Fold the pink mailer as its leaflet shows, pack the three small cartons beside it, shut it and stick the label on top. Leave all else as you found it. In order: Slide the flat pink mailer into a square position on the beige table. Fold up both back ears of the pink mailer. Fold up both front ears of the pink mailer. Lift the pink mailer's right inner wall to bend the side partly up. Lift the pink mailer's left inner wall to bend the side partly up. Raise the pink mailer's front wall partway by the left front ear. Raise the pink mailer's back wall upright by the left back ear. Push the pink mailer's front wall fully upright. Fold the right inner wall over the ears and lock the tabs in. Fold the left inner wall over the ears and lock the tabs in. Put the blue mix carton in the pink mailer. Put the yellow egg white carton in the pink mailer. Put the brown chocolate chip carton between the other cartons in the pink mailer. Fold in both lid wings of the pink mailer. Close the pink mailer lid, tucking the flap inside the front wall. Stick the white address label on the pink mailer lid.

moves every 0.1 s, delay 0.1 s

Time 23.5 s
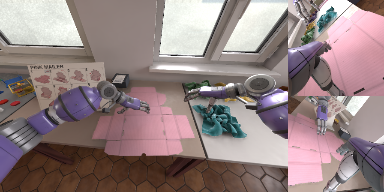C543 R568594333482598510416479550096t515488623i521606624m504607625r487607622e613569249 L486614334497598517400498494096t515536606i521371607m504370608r487369604e409568277 E500543

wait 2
Rm500498500
Ri498500500m500482499r500492501
Ri496500500m500456487r500462496
Ri495500500m501444463r502437471
Rm502460455r502447450
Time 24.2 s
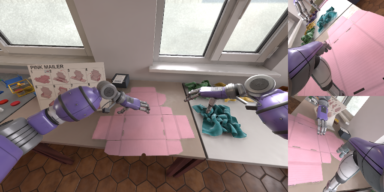C543 R568594333482598510416479550092t515488623i519606624m504585623r487592623e613569248 L486614334497598517400498494096t515536606i521371607m504370608r487369604e409568277 E500543

Ri498500500m502482468r503474454
Rm501496488r501496473
Rm500498493r500500491
Rm500500495r500500496
Rr500500498 Lt500500501i500501501m500501501
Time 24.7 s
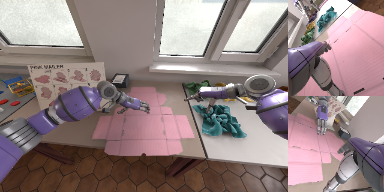C543 R568594333482598510416479550072t515488623i515606624m506543576r490540568e613569248 L486614334497598517400498494096t515536606i521371607m504370608r487369604e409568277 E500543

Rm500500499 Lt500495506i498506507m499515506r500509505
Lt501489511i496513512m500558502r500544511
Lt499482514i495519514m501578478r501580488
Lt500482511i496518510m502563462r502575464
Lt502487506m502529468r504542456
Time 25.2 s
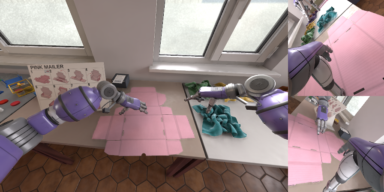C543 R568594333482598510416479550072t515488623i515606624m506544574r490540566e613569248 L486615334497598517400498494096t516526617i517382618m504427609r486418614e409568277 E500543

Lt500493503i499505502r502512474
Li500502501m501502494
Lr500501494
Rt500501500i500499500 Lt499495502i500502501
R492507507500498500500t500506502i500494502 L490501506499497498500t500489502i500506502r500500497
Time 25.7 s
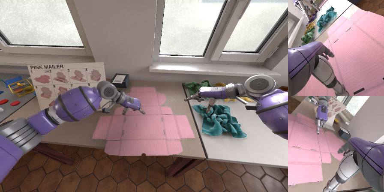C543 R568594333482598510416479550072t515488623i515606624m506544574r490540566e613569248 L486615334497598517400498494072t515512623i515394624m507456575r490460569e409568277 E500543

R481517516500495500500t500512501i500489501 L476501513497493494500t500489501i500511502
R473523522500493500500t500514500i500485498 L467502518496491492500t500489500i500511501
R471525523500493500500t500511498i500488496 L465502519496490491500i500511497
R472525522501493500500t500509493i500490489 L465501518496490491500i500510492
R473524522501493500500t500511486i500489484 L466501517496490491500t500499497i500512484
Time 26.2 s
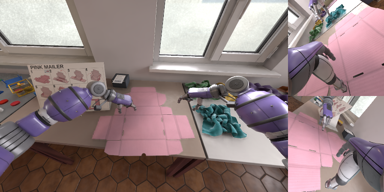C543 R558603341481598508412479542048t515503624i516588623m506544574r490540566e604575259 L474615341506599513402508481049t515497626i515409625m507456574r490460566e405568273 E500543

R473524522500494500500t501510485i501490487 L466501518496490492500t500495493i501511485
R472524523500494499500t501510489i501492494 L466502518496491492500t501489485i501510490
R480516516501495499500t500505495i500497499 L477501513497494494500t501489484i501503497
R491507506501498500500i500497500 L490500506t500490489i500503500
L499500501500499500500t499499501i501504499
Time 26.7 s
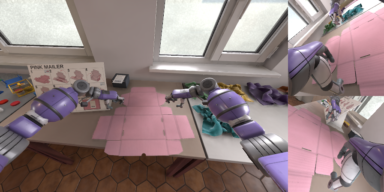C543 R544616352480598506407479531025t516518607i516574608m506544574r490540566e589578272 L457616350520598507409521465028t516484609i516426608m507456574r490460566e403569270 E500543

Rt500504499i500496499m500500499r500500499 Lt499503502i500501500
Rt500502500i500499500m501500500r500501500 Lt500498498
Rt500502499i500497499m500500499 L500500500t501498496i500499500
Rt501500500i500502500m500500501r500500501
Lt500498499
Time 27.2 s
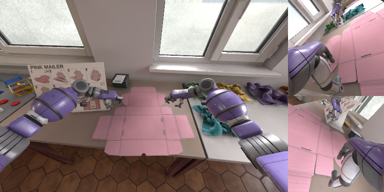C543 R544616352480598507407479531021t516521606i517571607m507544574r490541566e589578272 L457616350519598507409521464025t516482607i517427608m507456574r490460566e403569271 E500543

R499510500 L498511500t500493498i501506498m500500498r500500498
R496526499 L495527501500501500500t500498500i500500501m499500500r500499500e506506501
R495532499500501500500 L496532501t500498500i500503500m499500500r500500499
R497525499 L498525500t500501501i499497501m500500501r500500501
R499514499 L500514499t500501500
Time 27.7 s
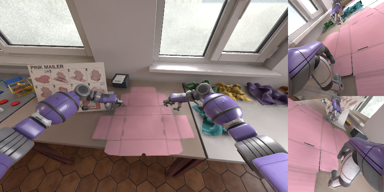C543 R543625351480598507408479532022t517521606i517573607m506544575r490540566e587581272 L455624350519598507409521465020t516478606i517429607m506456574r490459565e405572271 E500543

hold
R500503500
hold
R500503500 Lt501501501
R496503500t499499501 L503503500t501502501
R490503500 L509503500
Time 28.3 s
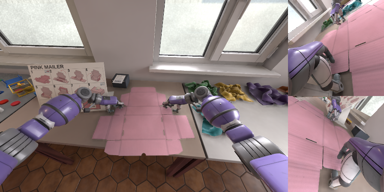C543 R542627352480598507408479532022t517521606i517573607m506544575r490540566e586582272 L455628350519598507409521465021t516478606i517428607m506456574r490460566e406573271 E500543

R489498500 L511497500
R492489500 L508489500
R491480500 L510480500
R488474500500501503500t502503499 L512473500501499498500t502497499
R487479499t503504498 L513478500501498497500t503495498
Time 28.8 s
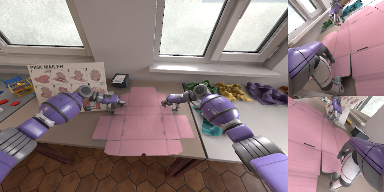C543 R540623351481598507408479532026t514518608i517573607m506544575r490540566e586581272 L458623350519598507408520465026t515483608i517428607m506456574r490460566e406572271 E500543

R489489500500501502500t504505498 L511489500
R497501500500500500500t504505498 L503502499499500500500t503494498
R506510499499499499500t504506499 L494510499499502501500
R510515499499499499500 L490516499t503495499
R510516500t503505500 L491517499
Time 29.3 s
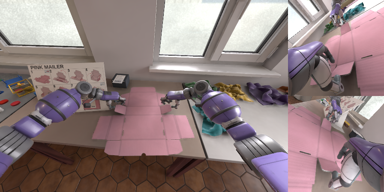C543 R539620351480598506408479532022t517521606i517573607m506544575r490540566e586581272 L458619350519598508409521465022t517479606i517428607m506456574r490460566e405571271 E500543

R505512500t502503500 L496513499t501497500
R498505500 L502505500
R493496500 L506496501
R491489500501501502500t500502500 L508488500500498499500t500497500
R488484500501503503500 L512483500501497498500
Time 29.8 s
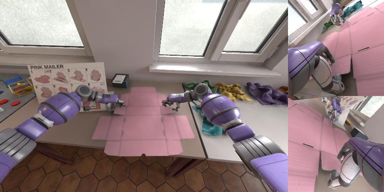C543 R541623351480598506408479532023t518521606i517573607m506544575r490540566e586581272 L457623350519598508409521465022t517479606i517428607m506456574r490460566e405572271 E500543

R486482500501504503500 L515482501501496497500e495494499
R482484500501504503500 L518484501501496496500
R481488501501505504500 L519487501501495496500
R479491501501506505500t501503500 L521491501502494496500
R478495501502506505500 L522495502502494496500t501498502
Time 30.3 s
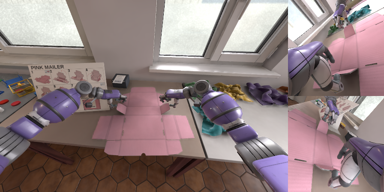C543 R534613352476596511411474538022t517522605i517573607m506544575r490540566e587582271 L464613351524597511413526459021t516478605i517428607m506456574r490460566e403570271 E500543

R476499501502506505500t500501502e496508495 L523499502502494495500
R475505502502506504500 L525505502502494495500t500501503
R474512501501505503500t499498503 L526511502502495497500t499503504
R472513501501505502500t499497503 L528513502501495498500t499504503
R474514500501505501500t499498501 L526514500501495499500
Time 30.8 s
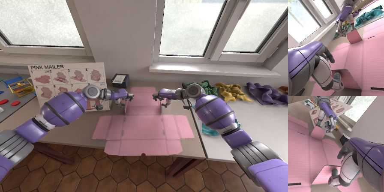C543 R522613352470594516418466546020t517524606i517573607m506544575r490540566e584586268 L476613352529594517419533451020t517477607i517428607m506456574r490460566e405573270 E500543

R476520500501504500500t499498501 L523520500500495500500t500502500
R483524501500504500500 L517524501500496500500
R489526500500503500500 L511526501500497500500
R495520500500502500500 L505520500
Rt500499499
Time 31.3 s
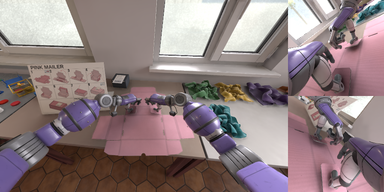C543 R511624352471594518422466552022t516521608i517573607m506544575r490540566e577591267 L487623352528594519424534445022t517479607i517428607m506456574r490460566e412579271 E500543

R499494500499499499500 L500493500499501501500t500501500e496494503
R499473500498497497500 L500473500498502503500e491484508
R501456499498497497500t501499500 L499456499499503503500e489478510
R504453495498496497500 L498453495498504503500
R510467485498495497500t501500500 L491467485497505503500t500499500
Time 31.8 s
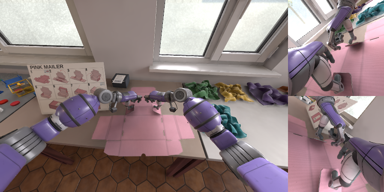C543 R511614352474595516419470551023t516521607i517573607m506544575r490540566e578588270 L487614352525595517421530446023t517480607i517428607m506456574r490460566e410573273 E500543

R518487470498494497500t500501500 L482487470498506503500
R523501460498493498500 L477501459499507502500
R524505457499492498500 L476504456499508502500
R524508458499492498500 L477508458499508502500
R524512459499493499500 L477512459499507501500
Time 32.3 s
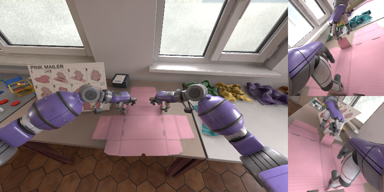C543 R521607336478597511413475542022t516521606i517573607m506544575r490540566e591585263 L477606335521597512414525455022t517479607i517428607m506456574r490460566e397568265 E500543

R523515459499493500500 L477514459499507501500
R523515458499493499500 L478515458499507501500
R524515458499493499500 L478515458499507501500
R523515459499493499500 L478515459499507501500
R522515460499494499500 L478514459499506501500
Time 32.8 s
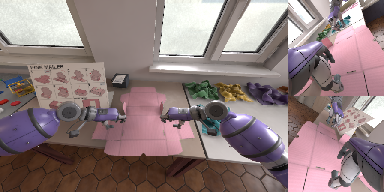C543 R534614313478597508407477530022t516521606i517573607m506544575r490540566e606582244 L465614312521597509408522467022t517479607i517428607m506456574r490460566e385562247 E500543

R523515459499494499500 L477515459499506501500
R517510469499495499500 L483511469499505501500
R508505486 L493505486
L499501498499501500500
hold
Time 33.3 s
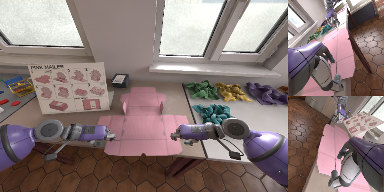C543 R543620297479598505405479522022t516521606i517573607m506544575r490540566e615574230 L456619295520598506406521475022t517479607i517428607m506456574r490460566e378553236 E500543

hold
R499506500 L500506500
R499516499 L499516499
R499520499 L499521499e503508503
R500518500 L499519500
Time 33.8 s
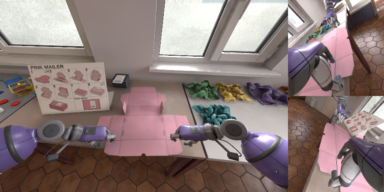C543 R543623296479598504405479522022t516521606i517573607m506544575r490540566e614576229 L456623295520598505405521475022t517479607i517428607m506456574r490460566e379555236 E500543

R496512500 L504512501
R490505500 L510505500
R489498500 L511497500
R492489500 L508488500
R491480499500500502500 L509480500500499498500
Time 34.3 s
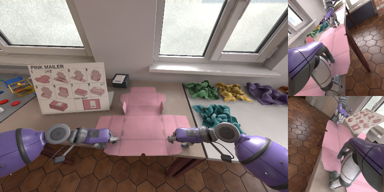C543 R541627297480598505405480522024t516519607i517573607m506544575r490540566e612578230 L458627295519598505405520475024t515481607i517428607m506456574r490460566e380558238 E500543

R489474499500501503500t502504498 L512474499500498497500
R488479499500502503500 L513479499t502495497
R489489499t503506497 L511489500t503494497
R497500499500500500500t503506498 L503500500500500499500t503494497
R506510499499499499500t503506498 L494509499500501500500t503494498
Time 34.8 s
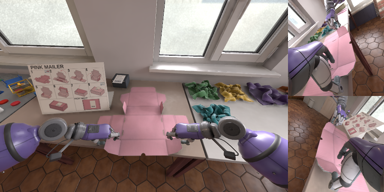C543 R537617297478597505405478523025t515518606i517573607m506544575r490540566e613576231 L461617296521598506406521474025t515482606i517428607m506456574r490460566e379554238 E500543

R510516499499499499500t503505499 L490516498500501501500t503494498
R510517499 L490517499t502496499
R505512499 L495512500t502497500
R498505500t501502501 L502505500t501499501
R494496500500500501500t500500501 L506496500500499499500t500500501
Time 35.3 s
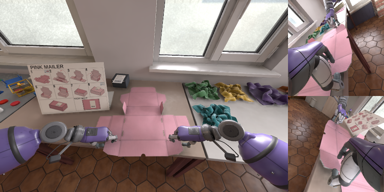C543 R541623296480598504405479522020t518523605i517573607m506544575r490540566e613576230 L457623295520598506405521475019t518476604i517428607m506456574r490460566e379555237 E500543

R492489500500501502500t500501501 L509488500500499498500t499500501
R488484500501503503500t500502500 L512483500500497497500t499499501
R485482500501505503500t500503499 L514482501501496497500
R482483500501505504500t500504499 L517484501501495497500
R480486501501505505500 L519486501501495496500
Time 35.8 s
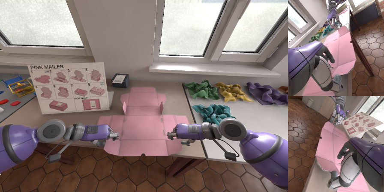C543 R538617297477597506406477525024t517519607i517573607m506544575r490540566e614576230 L461617296522597507407523472023t516480607i517428607m506456574r490460566e379554237 E500543

R479490501501505505500 L521490502501494495500
R478494501501506505500t500503501 L522494502502494495500
R483499501501505504500 L517498502501495496500
R491503501t499501502
R497505501500501501500t499499503 L503504501t499501503
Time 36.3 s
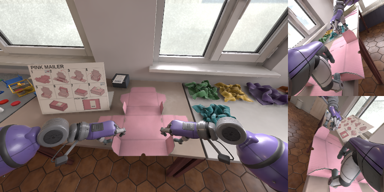C543 R528610297471595511411469533018t518525604i517573607m506544575r490540566e611579230 L471610296528595511412530463019t518476604i517428607m506456574r490460566e380555239 E500543

Rt498497503 Lt498502503
Rt498495504 Lt498504504
R496505502501501501500t497494505 L504505501501499499500
R487506502501502502500t497493505 L512507502501497497500t498506505e504509504
R478510502501504503500t497492505 L521510502501496497500
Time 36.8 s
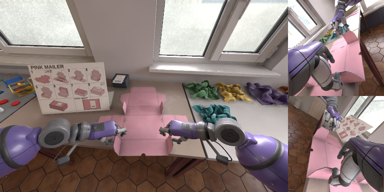C543 R527610297470595511412468534017t518526604i517573607m506544575r490540566e611580230 L471610296528595512412531463018t517475604i517428607m506456574r490460566e380556239 E500543

R474515502501505502500t497490506 L526514503501496498500t498508505
R473513501501505502500 L528512502501495499500t499503501
R476517500501505501500 L524517500501495500500
R480523500500504500500t501500500 L520523500501495500500t500500499
R486526500500503500500t502501499 L513526501t501499499
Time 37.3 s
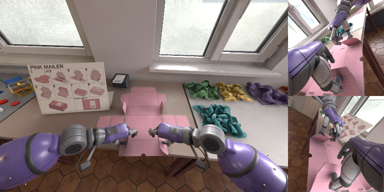C543 R515617298469594515416465541026t514517609i517573607m506544575r490540566e601590229 L484617297530594515417534456025t515482609i517428607m506456574r490460566e387570241 E500543

R493523500500503500500t502502498 L507523501500498500500t501498498
R498512500t502503498 L502512500t502498499
R499501500500500499500 L501500499t502498500
R499479500499498498500t503502500 L501479500499501502500
R499459501498496497500 L498458502498503503500t503499500
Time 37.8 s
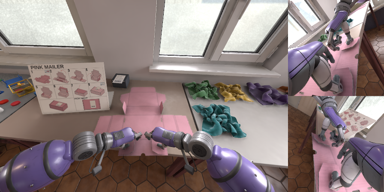C543 R511624298470594516417467544024t515519606i517573607m506544575r490540566e596594228 L488624297529594516418533453023t515480606i517428607m506456574r490460566e391577240 E500543

R500455502498495496500 L493454502498505504500t501499500
R499464507498494495500t500501500 L485463505498506504500
R496483516497492494500t499500500 L469480510498509503500t499500500
R493499523497491494500 L456495516499510502500
R492505526498490494500 L449500520499510501500
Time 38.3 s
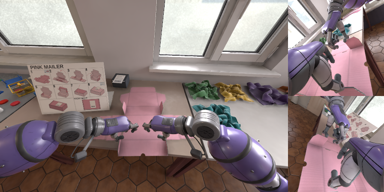C543 R510606301477597509410476536022t517521606i517573607m506544575r490540566e596591244 L480605299524597511412526461021t517478607i517428607m506456574r490460566e385564246 E500543

R493506524498489493500 L449502520499510501500
R493508520498489494500 L452507519499510501500
R493511516499490494500 L456514519499510501500
R494513512499491494500 L458520520500510501500
R494514509499492495500 L459523520500509502500
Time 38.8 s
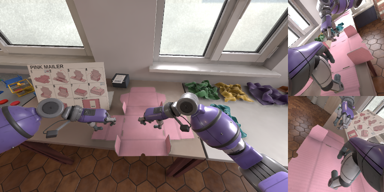C543 R507611312488599502402488518022t517521606i517573607m506544575r490540566e587589261 L454609309523597505405523478022t517479606i517428607m506456574r490460566e381556243 E500543

R494514508499492495500 L458525521500509503500
R495513507500492495500 L464522518500508502500
R497507504 L480513510500505501500
L494504503
hold
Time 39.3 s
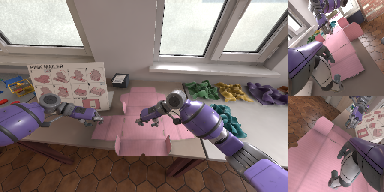C543 R505617316496600500400496505022t517521606i517573607m506544575r490540566e581588268 L435619318522598502403522492022t517479606i517428607m506456574r490460566e386563249 E500543

hold
R500501501t500500501i500501501
Rt500494507i499510505m499502507r500500502
R500500500t501478514i500529507m498515526r499504520
Rt500461510i502543502m498553539r497533545
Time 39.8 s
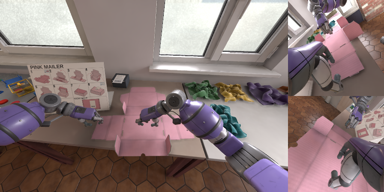C543 R504617316496600500400496505025t517520608i516576609m506544576r490540567e581588268 L435619318521598502403521492022t517479606i517428607m506456574r490460566e386563249 E500543

Rt498454495i505541495m498576526r496570541
Rt497465487m500570504r498584515
Rt497481487i503513494m500539492r501559493
Rt500493493
Rr501507495
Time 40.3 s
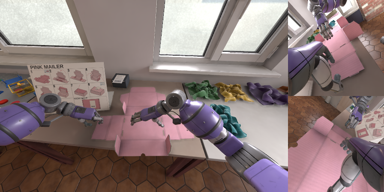C543 R504617316496600500400496505096t514466608i521627608m504627610r487624609e581588268 L435619318521598502403521492022t517479606i517428607m506456574r490460566e386563249 E500543

R500503500501499500500i500501500 L500502500
R500513500506499498500 L499507500
R499522499511498496500 L499512500
R499524499512498496500 L499514500
R499523499509498496500 L499514500
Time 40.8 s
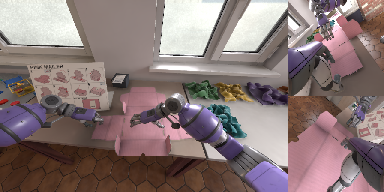C543 R504623316500599511400499503096t515464606i521630607m504630608r488631604e582590264 L435623318521598502403521492022t517479606i517428607m506456574r490460566e387564250 E500543

R499520500505499498500 L500513500
R500516500 L502511500
Rm501499501 L509506500
R501511499m501498502 L513501501
Rt501501501i501498502 L510492501500500498500e498496501
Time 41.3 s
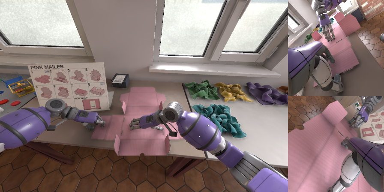C543 R504629317500598518400499502096t514463605i520631605m503632606r488631604e582592263 L436627319521598502403521492022t516479606i517428607m506456574r490460566e388567251 E500543

Rt501501502m502498503 L509483500500500495500
Ri502497502m502498503 L510478501500500494500
Ri502497502 L513478501500501494500t500495497
R501511499t501502502i502497502m502497503 L517481501500501494500
Ri502497503m503497504 L516488500t500494497
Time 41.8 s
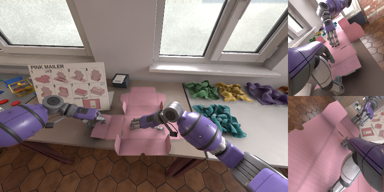C543 R504629317500598519400499502096t514463605i520631606m503632607r488631604e582592262 L439619319526597503404526491025t517482608i517428607m506456574r490460566e386564250 E500543

L505500500500500499500
Rt502502503m503496504 L494513500499500502500t500494498
Ri501497503 L488522501499500504500
L488523501499501505500t501496500
Rt502503503 L492520501500500504500
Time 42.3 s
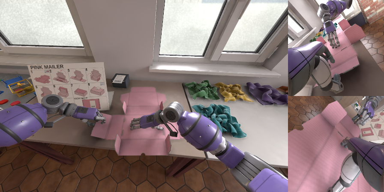C543 R504628317499598519400499502096t515463605i521631607m504632608r488631604e582592262 L437621318524597502403524491020t516477605i517428607m506456574r490460566e387565250 E500543

Ri501496503 L498515501500500503500t501499501
Rm503495504 L509508501t500502501
L518499501t500503501
Rm503495503 L520486501t499503501e499494503
Rm503494503 L519475501500500501500
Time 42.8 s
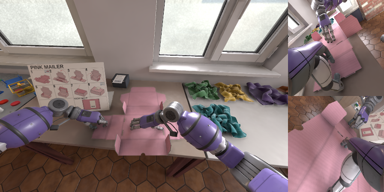C543 R504628317499598519400499502096t515463605i521630607m504632608r488631604e582592262 L440626318521598502403521492020t517477606i517428607m506456574r490460566e388567251 E500543

Ri501496502 L521468501500500502500t500501500
Rt502504503 L524467501499500504500
Rt502504504 L527468502499500507500
Ri501496503 L530471501499500508500
L532476501499500509500
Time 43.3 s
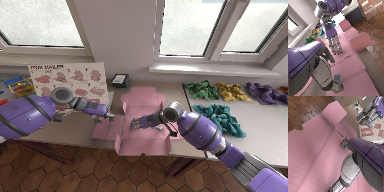C543 R504629317499598519400499502096t515463605i521630606m504631607r488631604e582592262 L452610319514599501401514492022t517479606i517428607m506456574r490460566e388562255 E500543

Rm503494504 L534481502499500508500
L537487501499500506500
Rm503493504 L539492501500500504500e519502525
Ri501495503 L538498501500500502500e520503523
L528497501
